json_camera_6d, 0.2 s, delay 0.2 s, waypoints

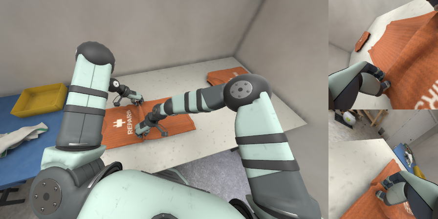R -109 137 588, -1 56 83, -96 21 -16, 3, tips 14 34 103, 18 50 105, 4 50 104, -11 48 103. L -165 -31 699, -2 56 83, -97 20 -16, 2, tips 15 -35 102, 17 -50 105, 4 -49 105, -11 -46 103. Base. Head 15 56. Camera 607, 0 -55 -83
{"right": {"position": [-0.109, 0.137, 0.588], "rotation": [0.263, 0.803, -0.535, -0.965, 0.211, -0.157], "gripper": 0.003, "thumb": [0.014, 0.034, 0.103], "index": [0.018, 0.050, 0.105], "middle": [0.004, 0.050, 0.104], "ring": [-0.011, 0.048, 0.103]}, "left": {"position": [-0.165, -0.031, 0.699], "rotation": [0.251, 0.804, -0.538, -0.968, 0.196, -0.158], "gripper": 0.002, "thumb": [0.015, -0.035, 0.102], "index": [0.017, -0.050, 0.105], "middle": [0.004, -0.049, 0.105], "ring": [-0.011, -0.046, 0.103]}, "base": [0.000, 0.000, 0.000], "head": [0.261, 0.979]}

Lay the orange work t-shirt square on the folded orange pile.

{"right": {"position": [-0.110, 0.114, 0.552], "rotation": [0.256, 0.800, -0.542, -0.967, 0.213, -0.142], "gripper": 0.000, "thumb": [0.017, 0.060, 0.089], "index": [0.017, 0.033, 0.098], "middle": [0.004, 0.043, 0.101], "ring": [-0.010, 0.046, 0.102]}, "left": {"position": [-0.167, -0.056, 0.663], "rotation": [0.251, 0.803, -0.541, -0.968, 0.201, -0.151], "gripper": 0.000, "thumb": [0.016, -0.059, 0.089], "index": [0.016, -0.031, 0.097], "middle": [0.004, -0.041, 0.101], "ring": [-0.010, -0.045, 0.102]}, "base": [0.000, 0.000, 0.000], "head": [0.260, 0.978]}
